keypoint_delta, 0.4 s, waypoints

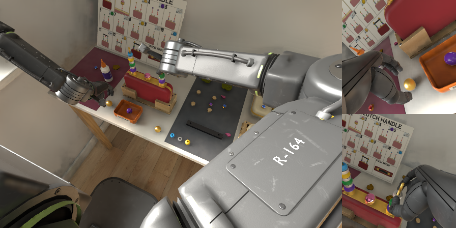R -12 435 427, -38 91 18, 42 0 91, 6, tips 15 25 90, 15 50 92, 5 38 54, -8 36 48, -18 35 44. L -236 603 411, 0 100 -1, -25 -1 -97, 45, tips 13 -11 104, 20 -68 105, 6 -68 105, -8 -34 55, -18 -33 50. Base. Camera 644, 4 87 50, 100 -4 0

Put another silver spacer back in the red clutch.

R500526499503499505499499497t500501499i501496498m500500500r500500499l501499500 L500500500498501496501501504t500500500i500500500m500500499r500500500l500500500 B500500500
